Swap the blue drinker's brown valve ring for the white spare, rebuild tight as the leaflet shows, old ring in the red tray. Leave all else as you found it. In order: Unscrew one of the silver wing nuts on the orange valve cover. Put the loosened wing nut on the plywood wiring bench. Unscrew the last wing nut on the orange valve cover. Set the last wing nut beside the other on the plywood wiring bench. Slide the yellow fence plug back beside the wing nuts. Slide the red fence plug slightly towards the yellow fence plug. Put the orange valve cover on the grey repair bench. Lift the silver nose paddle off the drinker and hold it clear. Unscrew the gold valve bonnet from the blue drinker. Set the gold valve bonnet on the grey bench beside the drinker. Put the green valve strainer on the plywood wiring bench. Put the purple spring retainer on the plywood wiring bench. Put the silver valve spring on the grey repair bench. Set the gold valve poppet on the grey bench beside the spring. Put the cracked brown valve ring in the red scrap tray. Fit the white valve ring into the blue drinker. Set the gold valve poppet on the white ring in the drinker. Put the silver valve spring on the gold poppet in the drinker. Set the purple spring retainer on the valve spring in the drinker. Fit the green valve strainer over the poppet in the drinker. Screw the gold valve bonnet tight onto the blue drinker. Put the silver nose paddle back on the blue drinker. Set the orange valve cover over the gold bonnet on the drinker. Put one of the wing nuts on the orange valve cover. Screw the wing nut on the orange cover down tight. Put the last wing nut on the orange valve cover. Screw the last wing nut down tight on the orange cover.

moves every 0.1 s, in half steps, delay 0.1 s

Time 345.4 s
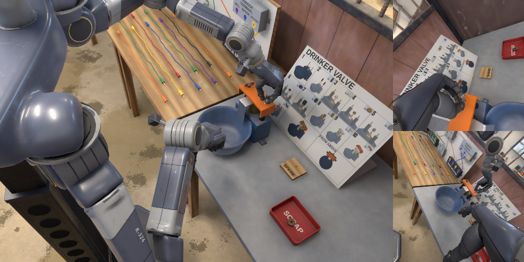C551 R504689385500600500553500585096t516488623i524605624m506606626r490540566l479540559e482665290 L558695444500600500404500529003t515464624i524444625m506447625r490457556l478458551e468625492

L496504499t502487496i497510496
L496508499t501495498i499505498m500502499
L498506499t500501500i500500499m500499500
Lt500502500i500498500m500498500
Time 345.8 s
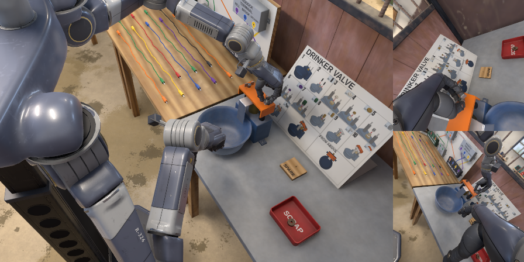C551 R504689385500600500553500585096t516488623i524605624m506606626r490540566l479540559e482665290 L558696444500600500404500529004t515465624i525444626m506447625r490457556l478458551e468626492

Lt500503500i500497500m500497500
Lt500503500i500496500m500496500
Lt500510500i500489500m500486500r500501502l500501503
L499498497t500518500i500482500m500479500r500502506
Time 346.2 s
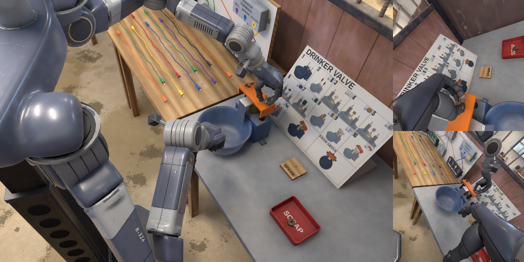C551 R504689385500600500553500585096t516488623i524605624m506606626r490540566l479540559e482665290 L558696444500600500404500529012t515468624i525440625m506443625r490457556l478458551e468626492

L505498498t500524500i499476500m500476500r500501505l501502506
L510496496t500527500i499474500m500473500r500501503l500501504
L510498496t500520500i499479500m500479500r500500502l500500503
L506498496r500500502l500500502
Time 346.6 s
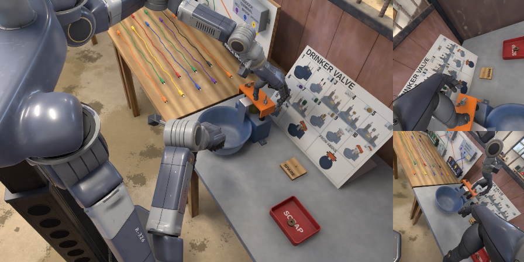C551 R504689385500600500553500585096t516488623i524605624m506606626r490540566l479540559e482665290 L560696443500600500404500529069t515496624i524411626m506412625r490459561l478460556e469626491

L503498497r500500502
L503498497r500500502
L503498497r500500502l501500501
L505498498
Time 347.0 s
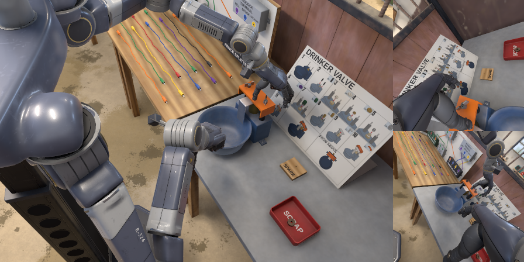C551 R504689385500600500553500585096t516488623i524605624m506606626r490540566l479540559e482665290 L561696443500600500404500529085t515504624i524403626m506404625r490459564l478460558e470626490

L505498498
L503498497r500501501l500501501
L503498497
L503500499
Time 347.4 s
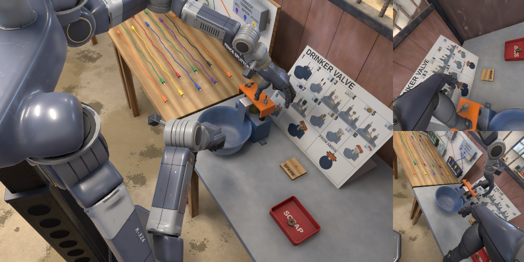C551 R504689385500600500553500585096t516488623i524605624m506606626r490540566l479540559e482665290 L563696442500600500404500529085t515504624i524403626m506404625r490459565l479461559e471627489

L503500499
L503498497e507496492
L503498497
L505498498
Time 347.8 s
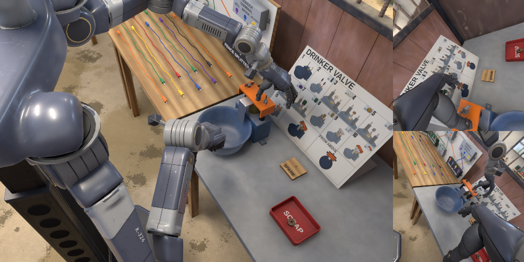C551 R504689385500600500553500585096t516488623i524605624m506606626r490540566l479540559e481665290 L564696442500600500404500529085t515504624i524403626m506404625r490460566l479461560e472627488

L503498497
L503498497
L503498499
L504498500
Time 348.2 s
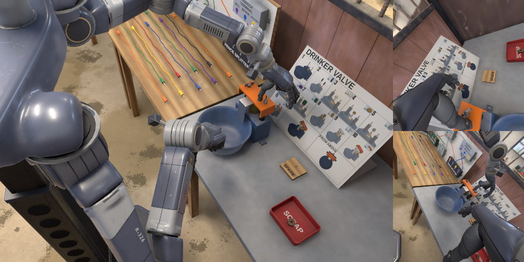C551 R504689385500600500553500585096t516488623i524605624m506606626r490540566l479540559e481665290 L565696441500600500404500529085t515504624i524403626m506404625r490460566l479461560e474627486

L507498505
L509500510
L511500509
L512498507
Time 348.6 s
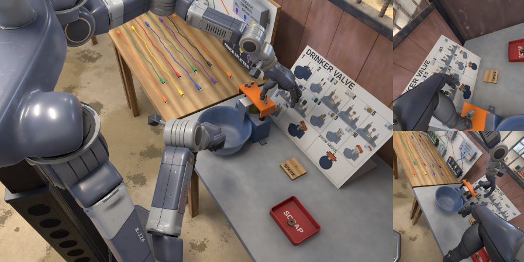C551 R504689385500600500553500585096t516488623i524605624m506606626r490540566l479540559e481665290 L568696443500600500404500529085t515504624i524403626m506404625r490460566l479461560e474627486

L514498503
L514498502
L515498500t498495501
L517498496
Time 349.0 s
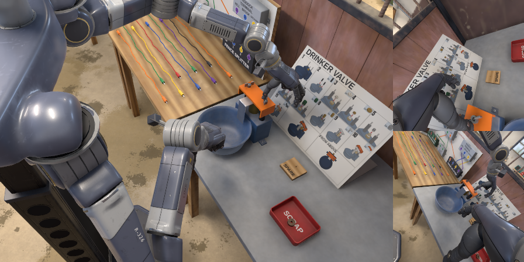C551 R503689385500600500553500585096t516488623i524605624m506606626r490540566l479540559e481665290 L571696443500600500404500529089t517508623i524403626m506404625r490460566l479461560e476629483

L515498491t498492502
L512498487t499492502
Lt500492501
Lt501494501
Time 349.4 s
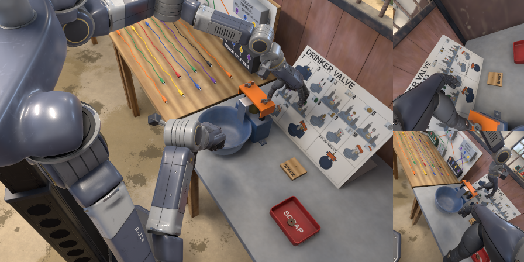C551 R504689386500600500553500585096t516488623i524605624m506606626r490540566l479540559e481665290 L574696442500600500404500529085t513504624i524403626m506404625r490460566l479461560e478629480

Lt502495501
Lt503497501
Lt504498500
L499498493t504499500
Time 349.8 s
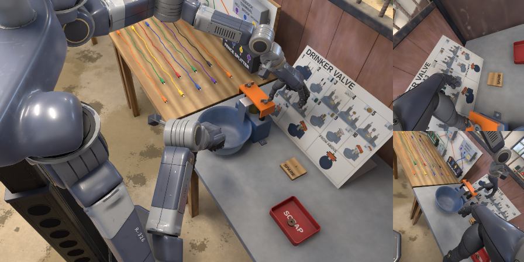C551 R504689385500600500553500585096t516488623i524605624m506606626r490540566l479540559e481665290 L574696442500600500404500529081t512500625i524403626m506404625r490460566l479461560e478629480

L499498487t504500500
L499498482t504501500
L494498483t504502500
L492498484t504502500e501492498
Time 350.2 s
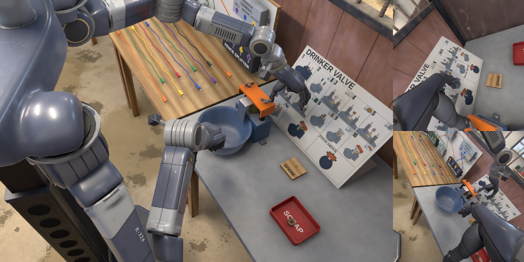C551 R504689386500600500553500585096t516488623i524605624m506606626r490540566l479540559e481665290 L574696440500600500404500529082t514501625i524403626m506404625r490460566l479461560e479629479

L489498485t505502500e500490500
L486498488
L481498488
L478500491t506503500
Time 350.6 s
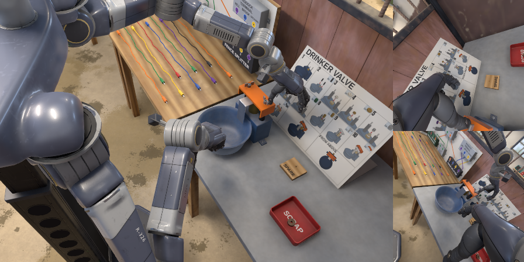C551 R504689386500600500553500585096t516488623i524605624m506606626r490540566l479540559e482665290 L572696437500600500404500529082t513501625i524403626m506404625r490460566l479461560e479628480

L477500497
L480498503t504505499
L482498508t502505499
L483500510t501506499
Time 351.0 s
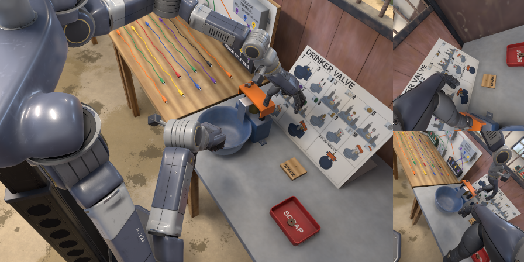C551 R504689385500600500553500585096t516488623i524605624m506606626r490540566l479540559e481665290 L569696436500600500404500529081t518499625i524403626m506404625r490460566l479461560e477627482

L486500514t499507499
L489500517t498507499
L493498517t497507499
L499498519t496506499
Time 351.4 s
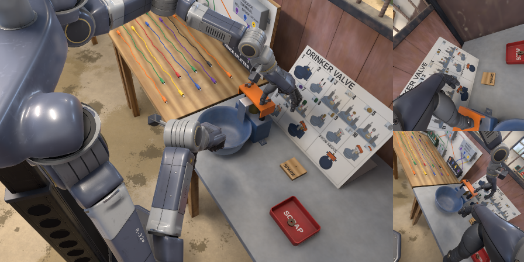C551 R504689385500600500553500585096t516488623i524605624m506606626r490540566l479540559e482665290 L566696439500600500404500529085t520503625i524403626m506404625r490460566l479461560e475627485

L503500520t495504499
L505500519t494503499
L509498516t493501499
L512498513t492500499
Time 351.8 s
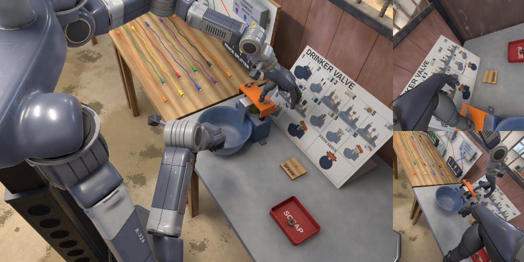C551 R504689385500600500553500585096t516488623i524605624m506606626r490540566l479540559e482665290 L567696442500600500404500528089t519508624i524403626m506404625r490460566l479461560e474628485

L515498510t492498499e506500490
L517498507t493496500
L516498502t494494500
L515498495t496494501
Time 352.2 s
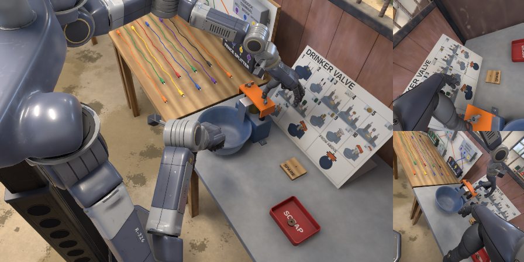C551 R503689385500600500553500585096t516488623i524605624m506606626r490540566l479540559e482665290 L571696444500600500404500528089t513508623i524403626m506404625r490460566l479461560e476628483

L514498493t498494501
L510498487t500494501
L506498485t503494501
L502498484t504494501
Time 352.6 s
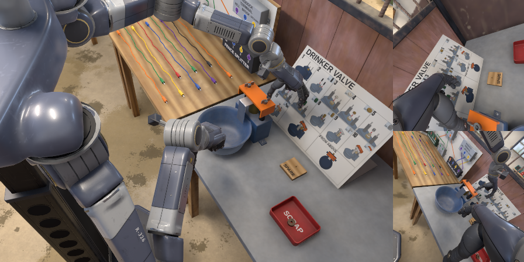C551 R504689386500600500553500585096t516488623i524605624m506606626r490540566l479540559e482665290 L573696442500600500404500529086t509504623i524403626m506404625r490460566l479461560e478629481

L499498480t505495502
L495498481t506497502
L490498483t506497501
L486498486t507498501
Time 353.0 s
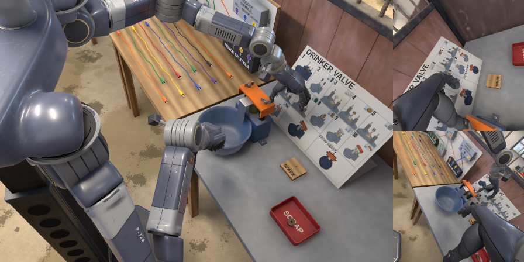C551 R504689386500600500553500585096t516488623i524605624m506606626r490540566l479540559e482665290 L574696439500600500404500529082t511501625i524403626m506404625r490460566l479461560e479629479

L486500488t507500500
L482500491
L479500494t507503500
L477498497t506505500e494490510
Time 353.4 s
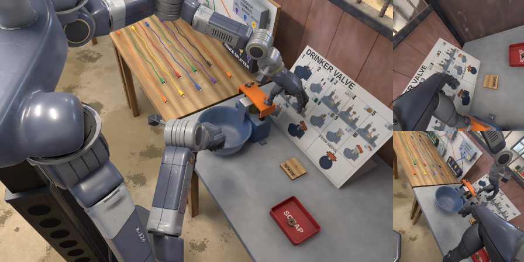C551 R504689385500600500553500585096t516488623i524605624m506606626r490540566l479540559e482665290 L571696436500600500404500529079t515498625i524403626m506404625r490460566l479461560e479628480

L480498503t504506499
L485498505t502507499
Lt501507499
L495500502t499508499
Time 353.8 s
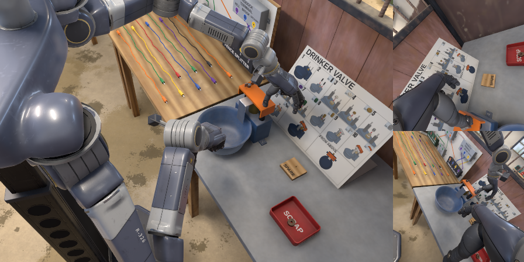C551 R504689385500600500553500585096t516488623i524605624m506606626r490540566l479540559e482665290 L568696436500600500404500529080t519499625i524403626m506404625r490460566l479461560e477626483

Lt498508499
Lt497507498
L497498503
L493498508t497505498
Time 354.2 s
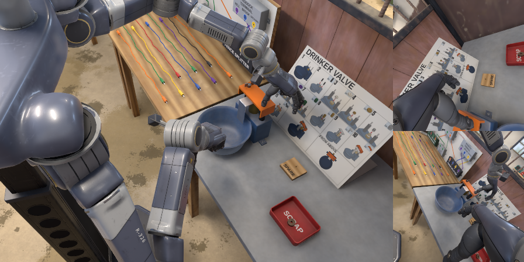C551 R504689385500600500553500585096t516488623i524605624m506606626r490540566l479540559e482665290 L568697436500600500404500529085t518504625i524403626m506404625r490460566l479461560e477626483

L488498513t496505499
L490498515t496504499
L491498516t496503499
L495498517t496502499
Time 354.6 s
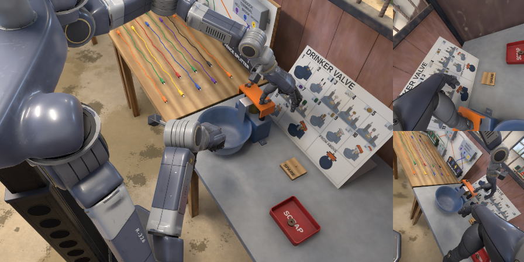C551 R504689385500600500553500585096t516488623i524605624m506606626r490540566l479540559e482665290 L567696439500600500404500528086t517505624i524403626m506404625r490460566l479461560e475626484

L501498518t495502499
L506498517
L509498516t494501500
L511498515t494500500
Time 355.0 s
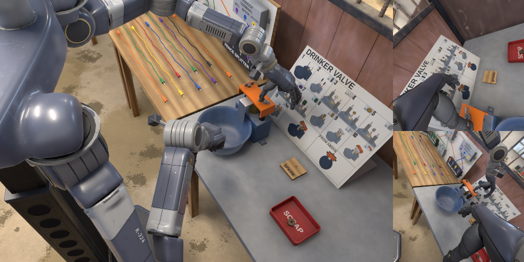C551 R504689385500600500553500585096t516488623i524605624m506606626r490540566l479540559e482665290 L567696442500600500404500528088t517507623i524403626m506404625r490460566l479461560e475627485

L513498512t494497500
L514498508t495495501
L516498502t496494501
L517498496t497494501
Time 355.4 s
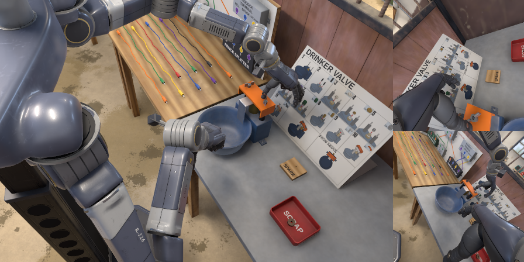C551 R504689385500600500553500585096t516488623i524605624m506606626r490540566l479540559e482665290 L570696444500600500404500528089t513508623i524403626m506404625r490460566l479461560e476628484

L514498493t499493501
L511498489t500493501
L508498486t502493501
L504498484t503494501e510494487
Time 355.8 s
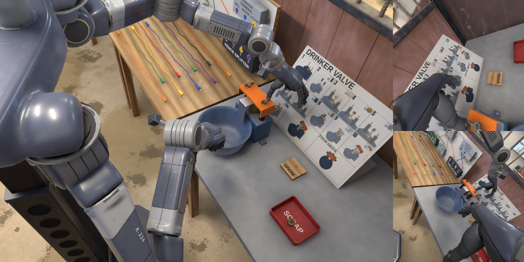C551 R504689386500600500553500585096t516488623i524605624m506606626r490540566l479540559e482665290 L573696442500600500404500529085t510504624i524403626m506404625r490460566l479461560e478629481

L499500480t504495501
L497498481t505497501
L492498482t506498501
L487498484t506499501
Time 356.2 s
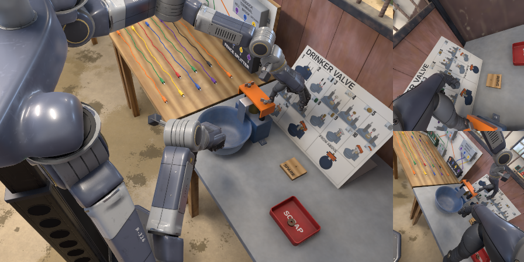C551 R504689385500600500553500585096t516488623i524605624m506606626r490540566l479540559e482665290 L574696439500600500404500529082t512500624i524403626m506404625r490460566l479461560e479628479

L484500487t506500501
L482500491t506501500
L480500492t506503500
L478500495t506504500
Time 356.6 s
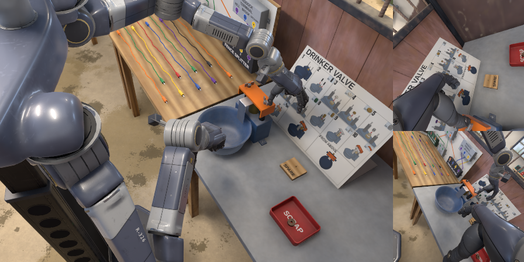C551 R504689385500600500553500585096t516488623i524605624m506606626r490540566l479540559e482665290 L571697437500600500404500529079t514498625i524403626m506404625r490460566l479461560e479627480

L480498501t505506499
L483498506t503507499
L484498509t502507499
L484500513t500509499
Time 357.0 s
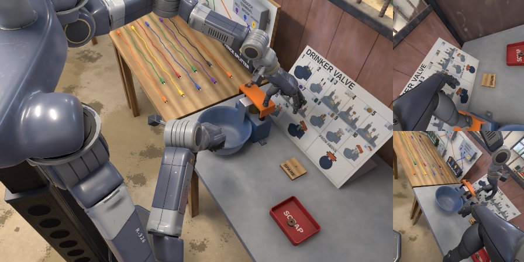C551 R504689385500600500553500585096t516488623i524605624m506606626r490540566l479540559e482665290 L568697437500600500404500529080t519498625i524403626m506404625r490460566l479461560e477627483

L489498517t499508498
L493498519t497507498
L497498518t496506498
L501500520t494505499e503500499
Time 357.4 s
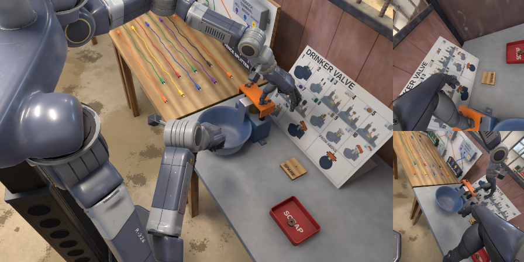C551 R504689385500600500553500585096t516488623i524605624m506606626r490540566l479540559e482665290 L566697439500600500404500529085t520504624i524403626m506404625r490460566l479461560e475627485

L505500519t493503499
L510498517t493502499
L512498513t492500499
L514498512t492498500
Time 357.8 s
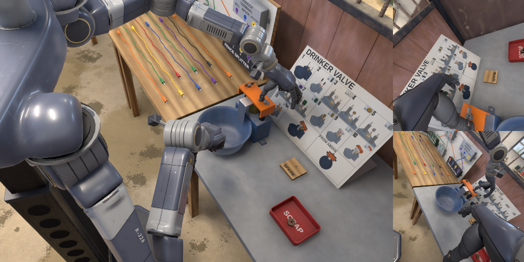C551 R504689385500600500553500585096t516488623i524605624m506606626r490540566l479540559e481665290 L568697442500600500404500528090t518508623i524403626m506404625r490460566l479461560e475627485

L516498509t493496500
L511498504t494495501
Lt496494501
Lt498494501
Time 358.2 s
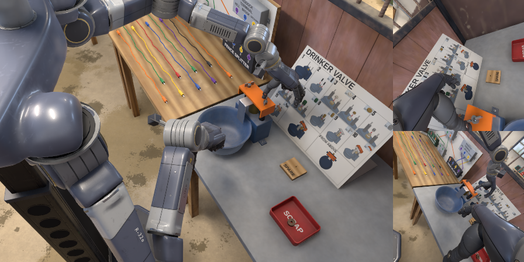C551 R504689385500600500553500585096t516488623i524605624m506606626r490540566l479540559e482665290 L571697444500600500404500528089t512508623i524403626m506404625r490460566l479461560e476628483

Lt500493501
Lt501493501
L501498498t502494501
L508498497t502495502
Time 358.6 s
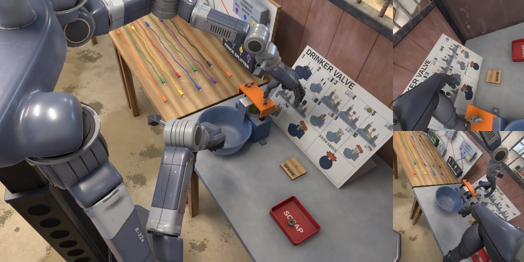C551 R504689385500600500553500585096t516488623i524605624m506606626r490540566l479540559e482665290 L571697444500600500404500529085t512504624i524403626m506404625r490460566l479461560e476628483

L512498492t502495502
L511498489t502495501
L508498486t503495501
L506498485
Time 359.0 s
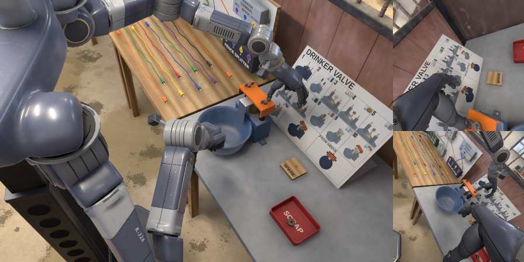C551 R504689386500600500553500585096t516488623i524605624m506606626r490540566l479540559e482665290 L573697443500600500404500529084t513502625i524403626m506404625r490460566l479461560e478629481

L501498481t503497501
L497500481t504498500
L492500484
L489498485t504499500
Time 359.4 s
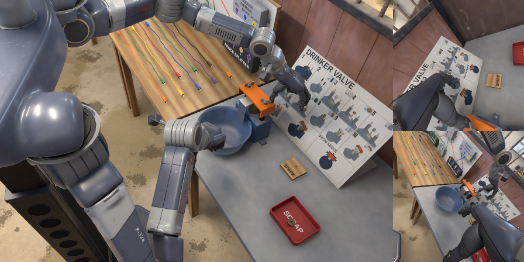C551 R504689385500600500553500585096t516488623i524605624m506606626r490540566l479540559e482665290 L574697439500600500404500529082t513500625i524403626m506404625r490460566l479461560e479629479

L486498486t505501500
L483498489t505502500e499490504
L480500492
L479500494t506504500
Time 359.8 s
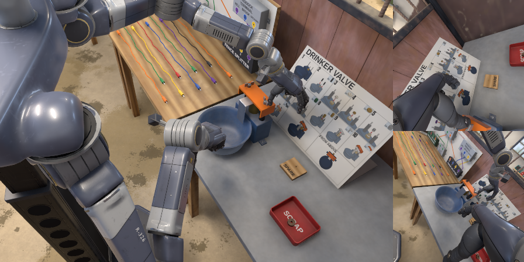C551 R504689385500600500553500585096t516488623i524605624m506606626r490540566l479540559e481665290 L572697437500600500404500529080t514499625i524403626m506404625r490460566l479461560e479627480

L479500498t505505500
L481498505t503506499
L483498510t501506499
L484498513t500508498
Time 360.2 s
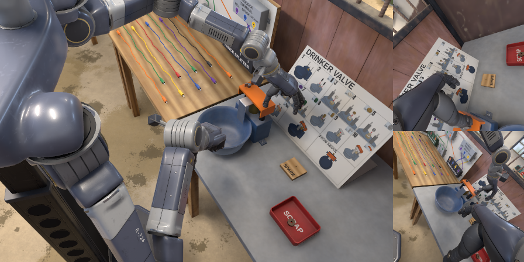C551 R504689385500600500553500585096t516488623i524605624m506606626r490540566l479540559e481665290 L568697436500600500404500529080t518499625i524403626m506404625r490460566l479461560e477626482

L487498516
L493498519t498508498
L495500517t496507499
L501500520t495506499
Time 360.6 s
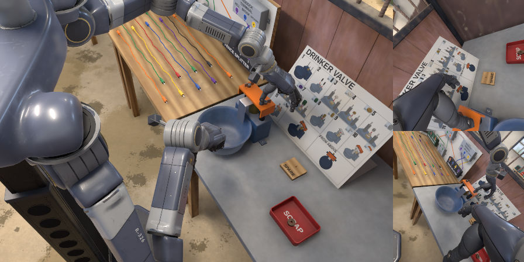C551 R504689385500600500553500585096t516488623i524605624m506606626r490540566l479540559e481665290 L566697439500600500404500529085t520504624i524403626m506404625r490460566l479461560e475626485

L503498519t494504499
L504498517t493502499
L507500516t493500500
L506500511t493499500
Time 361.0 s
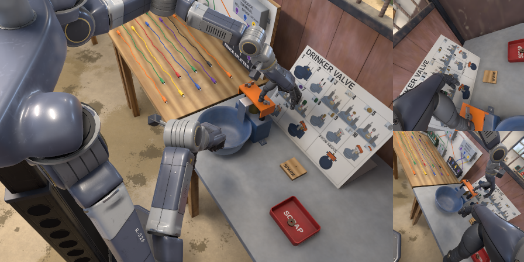C551 R504689385500600500553500585096t516488623i524605624m506606626r490540566l479540559e481665290 L567697442500600500404500528089t518508623i524403626m506404625r490460566l479461560e475627485

L506498507t493497500
L508498507t494495500
L509498506t495495501
L507498503t496494501
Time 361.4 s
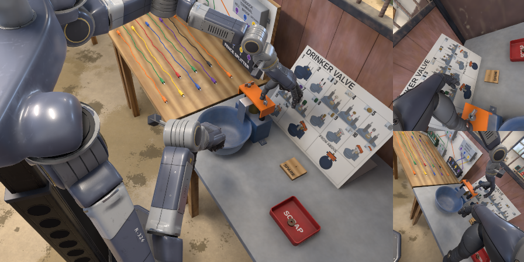C551 R504689385500600500553500585096t516488623i524605624m506606626r490540566l479540559e481665290 L569697443500600500404500528089t514508623i524403626m506404625r490460566l479461560e475628484

L507498503t497494501
L508498501t498493501
L507498499t499493501
L507498499t499493501
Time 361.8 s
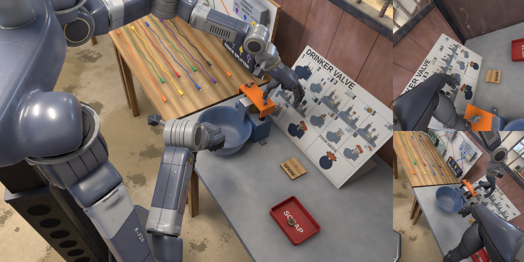C551 R504689385500600500553500585096t516488623i524605624m506606626r490540566l479540559e481665290 L570697444500600500404500528087t512506624i524403626m506404625r490460566l479461560e476629483

L507496499t500493501
L508496497t501492501e508496490
L509496495
L509496495t502492501
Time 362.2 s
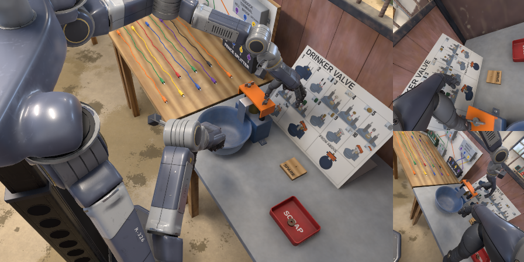C551 R504689386500600500553500585096t516488623i524605624m506606626r490540566l479540559e481665290 L572697444500600500404500528086t512504624i524403626m506404625r490460566l479461560e477628482

L505496493
L502498494t503493502
hold
hold
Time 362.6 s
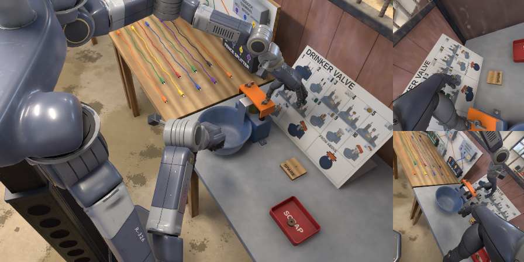C551 R504689386500600500553500585096t516488623i524605624m506606626r490540566l479540559e482665290 L573697443500600500404500529085t513504624i524403626m506404625r490460566l479461560e478628481

Lt504492501
hold
Lt505492501
hold
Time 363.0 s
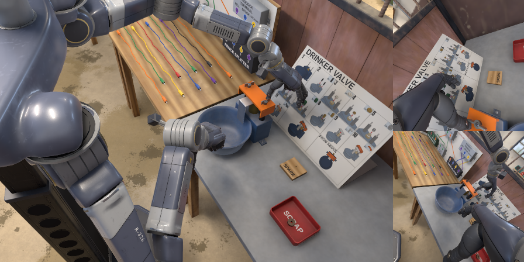C551 R504689386500600500553500585096t516488623i524605624m506606626r490540566l479540559e482665290 L573697443500600500404500529084t513503624i524403626m506404625r490460566l479461560e478628481

hold
hold
L494498498t505493501
L488498504
